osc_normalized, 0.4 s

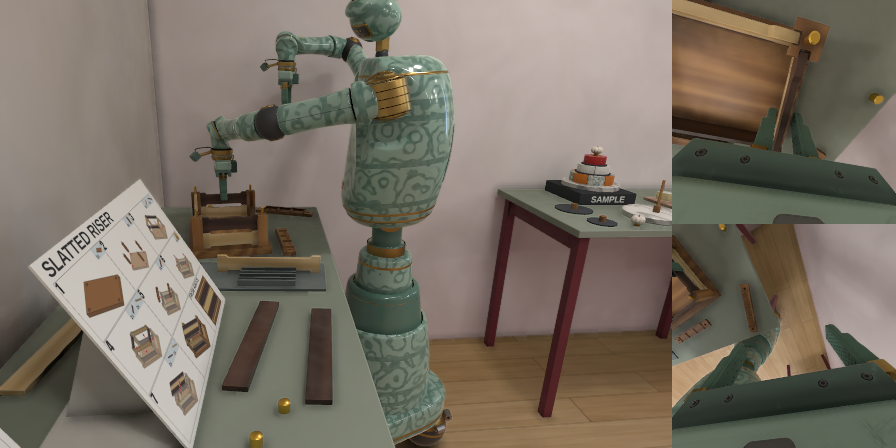R 361 -344 372, 0 -1 -100, -1 -100 1, 110. L 536 -46 99, 0 0 -100, 29 -96 0, 22. Base. Camera 181 1414 485, -1 -95 -31, -100 0 4

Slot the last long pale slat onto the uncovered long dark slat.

[0.000, 0.000, 0.000, 0.000, 0.000, 0.000, -1.00, -0.001, 0.004, 0.052, 0.000, 0.000, 0.000, 0.34, 0.000, 0.000, 0.000]
